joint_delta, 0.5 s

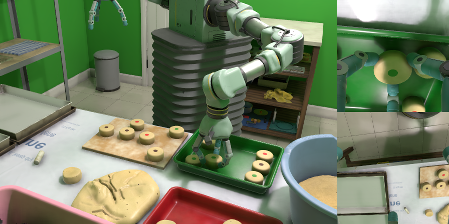R joints 111 21 -83 97 -113 126 125, 449 -56 334, 0 0 -100, 0 100 0, 142, tips 0 -82 147, 71 41 147, -71 41 147. L joints 68 83 -81 84 -119 92 -48, 386 602 50, 0 0 -100, 93 -37 0, 44, tips 0 30 146, 27 -15 146, -26 -14 146. Torso joints 332. Base. Camera 963 1281 649, -47 -76 -45, -86 52 2

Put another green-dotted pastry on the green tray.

L467488493486519448519485t500495499i495505498m504502499 B500500500
